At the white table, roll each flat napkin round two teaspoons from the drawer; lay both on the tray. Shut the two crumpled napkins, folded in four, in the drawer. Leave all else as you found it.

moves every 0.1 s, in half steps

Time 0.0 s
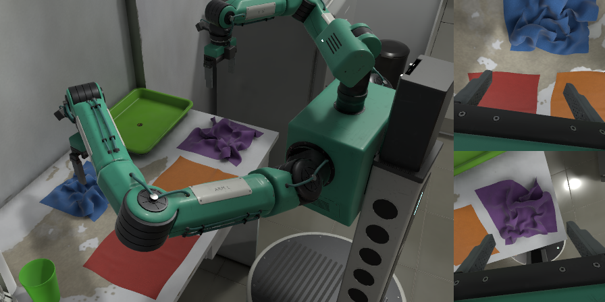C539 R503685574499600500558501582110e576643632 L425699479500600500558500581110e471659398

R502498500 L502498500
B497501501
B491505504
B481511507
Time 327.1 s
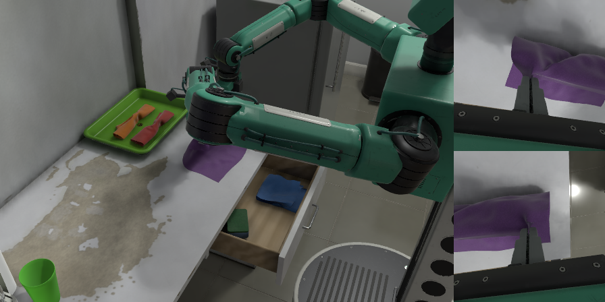C539 R510713569500600500542500591002e585637620 L491713528500600500541500591002e503629440

R520512486e500500500 L518512487
R521514488e501506502 L517514488
R521514488 L517516488
R521516488 L517516490
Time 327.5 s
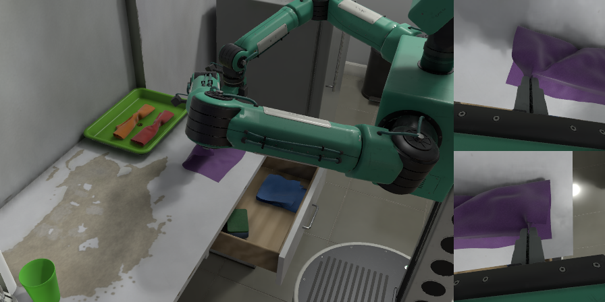C539 R514716566500600500542500591002e586637621 L495717526500600500541500591002e502630438

R521516488 L517516490
R521516488 L517516490
R522516490 L517516490
R522518490 L519518489
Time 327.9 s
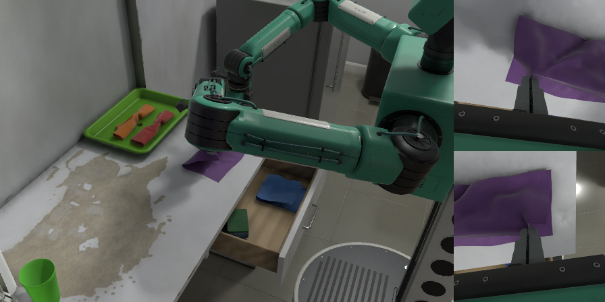C539 R518720564500600500542500591002e587638622 L498720525500600500541500591002e502631437

R522520490 L519518489e499504498
R520520491 L517518490e500504504
R520518491 L516518492
R518518492 L516520492
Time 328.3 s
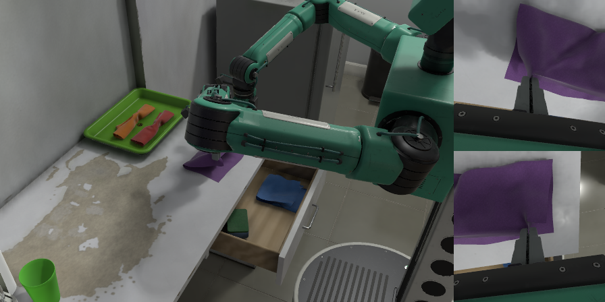C539 R522724563500600500542500591002e587640623 L501724523500600500541500591002e502632437

R516518492 L515518493
R515518493 L514516492
R513516494 L510516493
R511514495 L509516496
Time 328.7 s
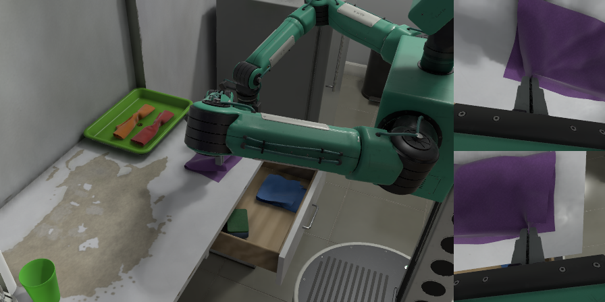C539 R525729561500600500542500591002e588642623 L504729522500600500541500591002e502634436

R511514495 L509514496
R509514496 L509514496
R509514496 L506514495
R507512497 L506514495
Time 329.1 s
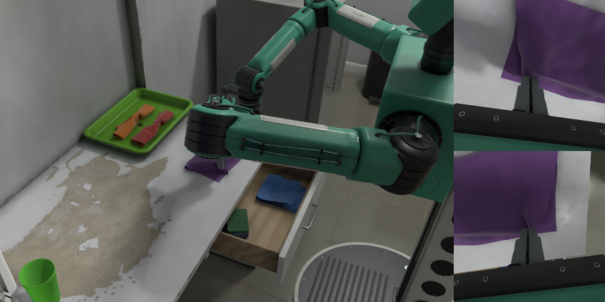C539 R527732560500600500542500591002e588644623 L505732521500600500541500591002e501636437

R507512497 L505512496
R505510497 L504508498
L502504499
hold
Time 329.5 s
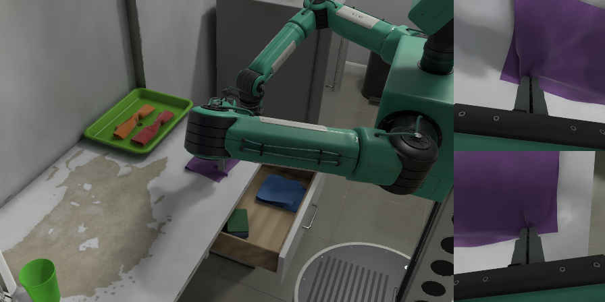C539 R527734560500600500542500591002e587645623 L506734521500600500541500591002e501637437

hold
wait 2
R504500498 L507502497
R504504498 L513504494
R506506499 L512506492
